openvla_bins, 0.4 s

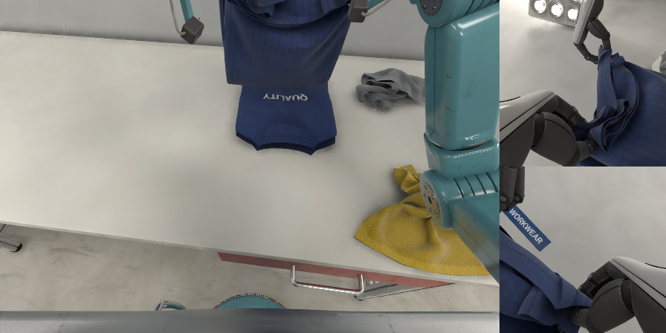R 183 -320 399, -1 -19 98, -10 -98 -19, 5, tips 14 38 123, 21 58 124, 4 59 124. L -26 -318 397, 6 -25 97, -76 62 21, 4, tips 16 -39 123, 21 -58 124, 4 -58 124. Base. Head 0 57. Camera 1330, 0 -54 -84

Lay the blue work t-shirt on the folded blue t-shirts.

128 128 128 129 128 129 0 128 128 128 128 128 128 128 128 128 128 128 128 128 128 128 0 128 128 128 128 128 128 128 128 128 128 126 115 128 128
